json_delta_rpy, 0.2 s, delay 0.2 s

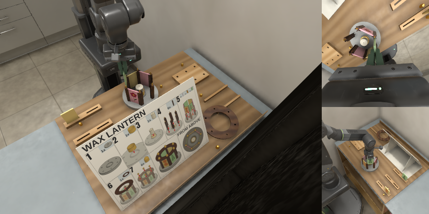R 412 -111 192, 0 0 -100, -50 -87 0, 4. Base. Camera 944 -339 760, -44 35 -83, 61 79 1

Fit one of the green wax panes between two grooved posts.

{"arm": {"position": {"x": 0.7, "y": -0.2, "z": -25.1}, "grip": 0.00}}
